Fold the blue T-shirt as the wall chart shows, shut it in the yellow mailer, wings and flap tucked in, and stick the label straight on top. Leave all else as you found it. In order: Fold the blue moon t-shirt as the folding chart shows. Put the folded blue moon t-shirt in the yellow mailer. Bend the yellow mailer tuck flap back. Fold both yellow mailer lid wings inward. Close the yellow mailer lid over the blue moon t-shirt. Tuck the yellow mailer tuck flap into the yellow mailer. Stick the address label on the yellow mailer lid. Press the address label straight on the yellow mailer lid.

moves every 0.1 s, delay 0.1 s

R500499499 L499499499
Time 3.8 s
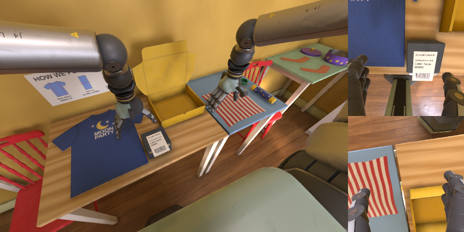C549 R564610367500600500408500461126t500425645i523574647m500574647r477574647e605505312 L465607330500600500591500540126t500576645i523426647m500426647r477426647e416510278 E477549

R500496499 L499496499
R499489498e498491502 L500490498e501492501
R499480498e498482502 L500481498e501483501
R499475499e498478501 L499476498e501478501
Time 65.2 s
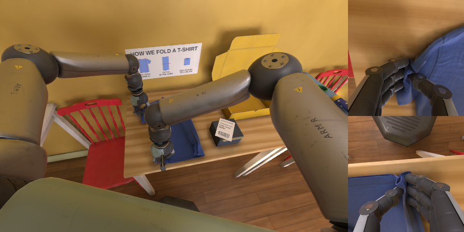C552 R492650306500600500402500480002t500488646i523508647m500508648r477507647e557542309 L456650375500600500598500520002t500511646i523496647m500491647r477492647e413546325 E511552

Ri500495500m500499499r500494500 Li500503500m500502499r500505500
Ri500495500r500494500 Lr500505500
Rt500506498i500499499m500496499r500498499 Lt500496499m500503499r500501500
Rt500517492i500494497m500490496r500493496 Lt500484493i500507497m500509497r500506497
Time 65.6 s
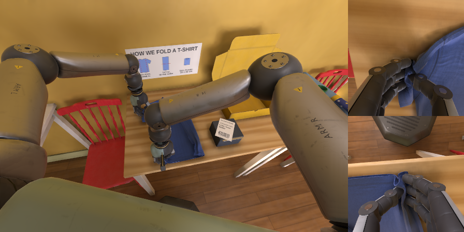C552 R492650306500600500402500480003t500487645i523502646m500507647r477502647e557542309 L456650375500600500598500520002t500512645i523500647m500492647r477497647e413546324 E511552

Rt500528485i500489494m500484493r500488493 Lt500474486i500513493m500515494r500511494
Rt500531481i500487493m500482491r500485492 Lt500470481i500515491m500519491r500514492
Rm500481491r500487493
Rr500490494 Li500506497
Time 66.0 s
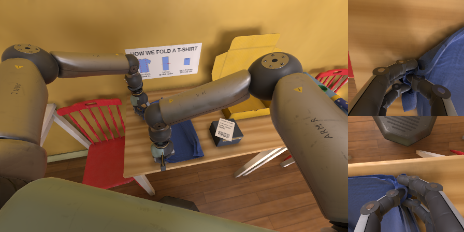C552 R492650306500600500402500480001t500491644i523493641m500509647r477497644e556542309 L456650375500600500598500520000t500508644i523511640m500490647r477505642e413545324 E511552

Li500502500
Ri500499500r500493496 Lt500474483r500504498
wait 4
R501501498 L500498499
R501500498500500501500 L501494499
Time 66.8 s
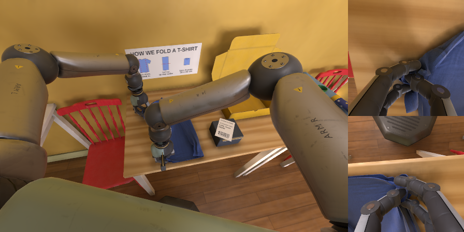C552 R492650306500600500402500480000t500492644i523490640m500510647r477495642e557542309 L456650375500600500598500520000t500505643i523515639m500488648r477506642e413545324 E511552

R502498499499500503500 L504486500t500476484
R503496499499500504500m500478491 L507479501
R503494498500500504500t500526483 L510477501t500479486m500525489
R502493498500500504500t500522486m500475489e513496500 L511478501
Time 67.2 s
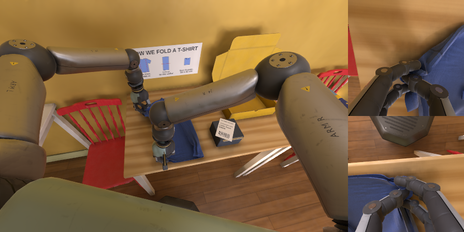C552 R492649306495600499402495480000t500498641i523490640m500513649r477494642e560542309 L458644375500600500598500520000t500501641i523515639m500486649r477507641e414543324 E511552

R502493499499500504500t500519487e515495500 L512478502500500502500t500480487
R503494500499501505500 L514480502500500504500
R503494500500500504500i500499499r500493496 L517482502500500505500e528484507
R503495500500500504500 L517484501499500506500e533483507
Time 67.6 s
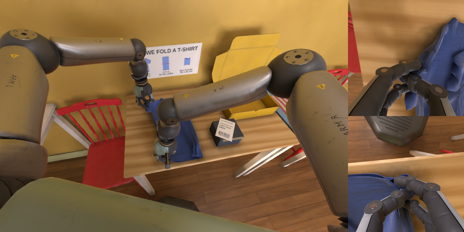C552 R493646307488599499403488480000t500500640i523490640m500514649r477494642e568540309 L465635377495600500598505520000t500500641i523515639m500485649r477507641e422536326 E511552

R502496499 L514486501499500505500m500527488e528488505
R502497499499500502500r500494497 L509492500500499503500e520495504
Le511499502
L500498500
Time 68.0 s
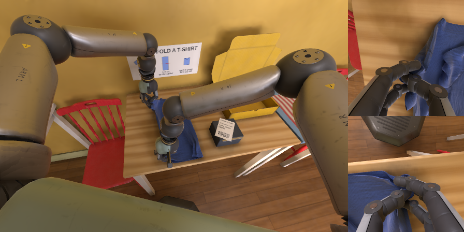C552 R493645307485599498403485480000t500500640i523489639m500514649r477493642e570540309 L468631377490600499597510520000t500500641i523515639m500485649r477507641e429532327 E511552

L500499499500500500500
hold
hold
hold
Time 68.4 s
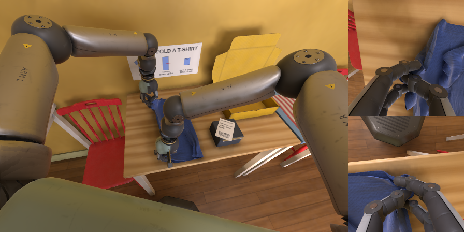C552 R493645307485599497403485480000t500500640i523489639m500514649r477493642e571540309 L469631377490600499597510520000t500500641i523515639m500485649r477507641e429532327 E511552

L501499499
hold
L501499499
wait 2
R501499499500500501500 L503499499500500501500
R502498499500500503500 L505499499501500502500
R503498499500501504500 L508499500501500504500
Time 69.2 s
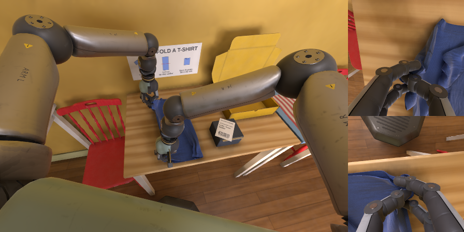C552 R493645307484599497403484480000t500500640i523489639m500514649r477493642e573541308 L470631378489599499597511520000t500500641i523515639m500485649r477507641e431532328 E511552

R503498499500501506500t500518488 L510500501501500505500e523498503
R504498499499500508500 L513501501502501506500e529494502
R505498499499500509500 L515501502502501506500
R505498499499500509500 L516501502502500507500
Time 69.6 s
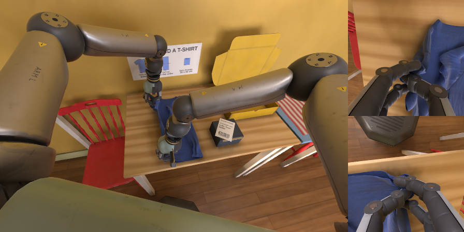C552 R494644307476597497405476480000t500500640i523489639m500514649r477493642e579542308 L473631378483599501597517520000t500500641i523515639m500485649r477507641e439531329 E511552

R505498500499500510500t500518488 L516502502503500507500
R506499500499500510500 L516503503503501507500
R506500500499500510500m500473488 L515505502502501507500
R506501500499500510500 L516507502502501506500
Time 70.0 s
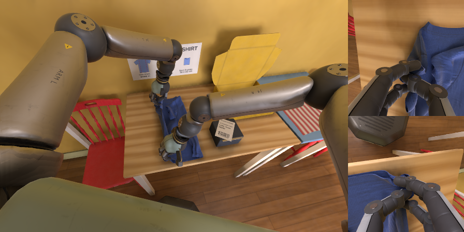C552 R496644307462593495409462481000t500501640i523489639m500514650r477492641e591547305 L479633380473596504595526520000t500500641i523515639m500485649r477507641e452532329 E511552

R506501500499500509500 L515510502502501506500
R506502500499500509500 L514513502502501506500
R506503500499500509500 L514516502503501506500
R506503500499500508500i500499500 L512515502502501505500
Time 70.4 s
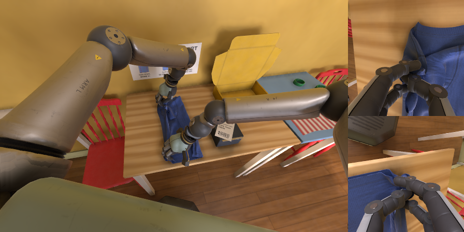C552 R498645308448585493417448482000t500501640i523489639m500514650r477492641e605554299 L486638382463593507592535519000t500500641i523515639m500485649r477507641e470540328 E511552

R505502500499500507500 L509512502502501503500
R503502499499500505500e509505494 L506508501502500502500
R501502499499500503500 L503506499501500502500
L501503499
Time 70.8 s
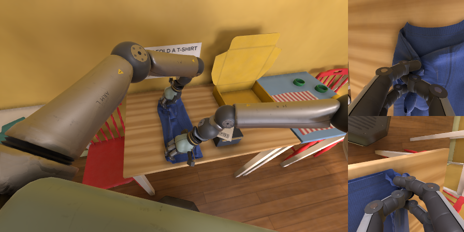C552 R500646308441580492422440483000t500501640i523489639m500514650r477492641e609556296 L490643383458591509590539519000t500500641i523515639m500485649r477507641e476545326 E511552

Rt500518488
hold
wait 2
Rr500495497
R499499499 L497499499
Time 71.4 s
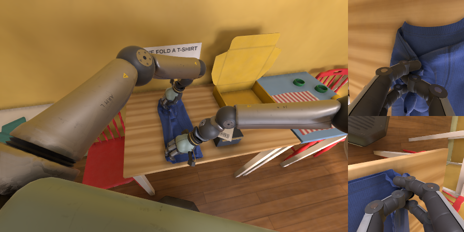C552 R500646308440580491422440483000t500502640i523489639m500514650r477492641e610557296 L491644383458590509590540519000t500500641i523515639m500485650r477507641e478547326 E511552

R498499499
hold
hold
hold
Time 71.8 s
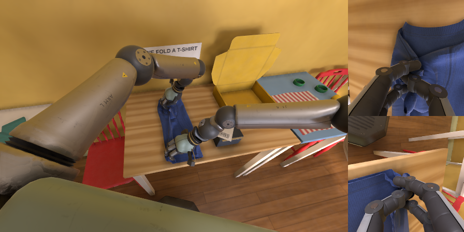C552 R500646308440580491422440483000t500502640i523489639m500514650r477492641e609557296 L490644383458590509590540519000t500500641i523515639m500485650r477507641e478547326 E511552

hold
Rt500515490i500502501m500475489r500498498 Lt500484489i500497500m500525489r500502498
R500499499t500500498i500515505m500488493r500511502 L499499499500500499500t500499498i500484505m500512494r500489503
R500499499501500498500t500480504i500525506m500504496r500521504 Lt500519503i500470507m500496497r500474505
R500498499501500497500t500471505i500529506m500511497r500526505 L499498499501500498500t500528504i500467506m500489497r500469505
R499498499500500497500t500469505m500513497r500524503 L500498498t500530504m500487497r500473503
R499498499500500497500t500480503i500517502m500510500r500519502 L500498498500500498500t500519502i500483501m500490499r500485501
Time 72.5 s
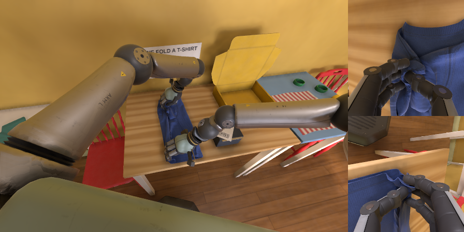C552 R500646308442581492421441482009t500490642i523509645m500517647r477509645e609556296 L490644383459591510590539519010t500511643i523491645m500483647r477487645e476546326 E511552

R500498499501500497500t500491501r500510501 L500498499500500498500t500508501m500496500r500495500
R500498499501500497500t500498500 L500498499500500498500
R500498499500500497500i500503500r500501500 L500498499500500498500
R500498500500500498500 L500498499501500498500
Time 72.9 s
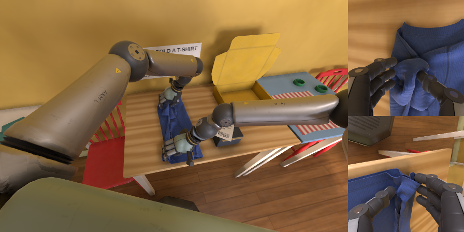C552 R500645308446584493418445482037t500472645i523525647m500526646r477526647e607554298 L491643383462592510591536519037t500528645i523475646m500473646r477474646e474544327 E511552

R499498500500500498500 L500499498501500498500
hold
L499499499
hold
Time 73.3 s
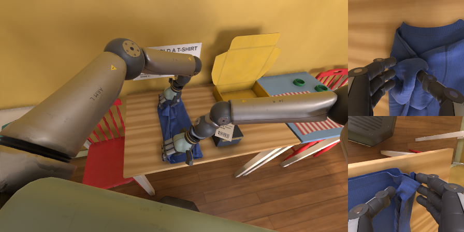C552 R500645308448585492417447482036t500472645i523526647m500526646r477526647e605552299 L491643383464593510592534519037t500528645i523474646m500473646r477474646e472543328 E511552

hold
hold
hold
R500499499
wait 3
R500499499501500498500 L500499498500500499500
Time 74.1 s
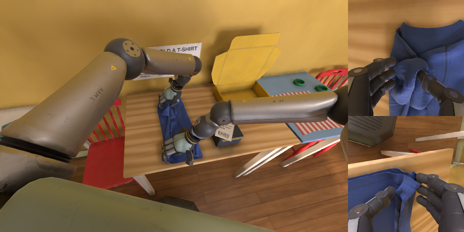C552 R500645308448585492417447482036t500472645i523526647m500526646r477526647e605552299 L491643383464593510592534519037t500528645i523474646m500473646r477474646e472543328 E511552

R501499499501500497500 L501499499500500497500
R501499500501500495500 L502499500500500496500
R502500500501500493500 L503499500500500495500
R503499500501500491500 L505499500500500493500
